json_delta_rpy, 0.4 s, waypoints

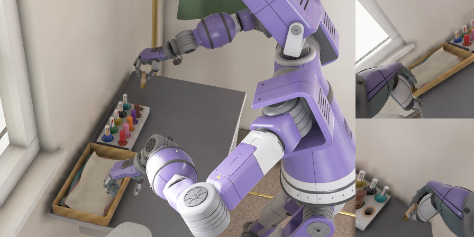R 565 -361 111, 25 0 -97, 97 0 25, 13, tips 15 33 124, 24 61 125, 6 62 124, -11 43 56. L 441 214 118, 1 -1 -100, -100 0 -1, 42, tips 15 -18 124, 21 -75 125, 4 -75 125, -12 -76 122. Base. Camera 66 1254 1281, 17 -76 -63, -97 -25 4

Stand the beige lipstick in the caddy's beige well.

{"right": {"position": {"x": -18.4, "y": 68.6, "z": -0.5}, "rotation": {"roll": -0.3, "pitch": 0.4, "yaw": 0.0}, "grip": 0.00, "thumb": {"thumb_x": 1.2, "thumb_y": 10.0, "thumb_z": -2.8}, "index": {"index_x": -1.1, "index_y": -5.5, "index_z": -1.7}, "middle": {"middle_x": -0.1, "middle_y": -3.6, "middle_z": -1.6}, "ring": {"ring_x": 0.0, "ring_y": 0.1, "ring_z": 0.0}}, "left": {"position": {"x": 0.1, "y": 0.1, "z": 0.0}, "thumb": {"thumb_x": 0.4, "thumb_y": 0.3, "thumb_z": 0.7}, "index": {"index_x": 0.0, "index_y": -0.1, "index_z": 0.8}, "middle": {"middle_x": 0.0, "middle_y": 0.2, "middle_z": 0.0}, "ring": {"ring_x": 0.1, "ring_y": 0.4, "ring_z": -0.1}}, "base": {"forward": 0.0, "left": 0.1, "turn_left": 0.0}}
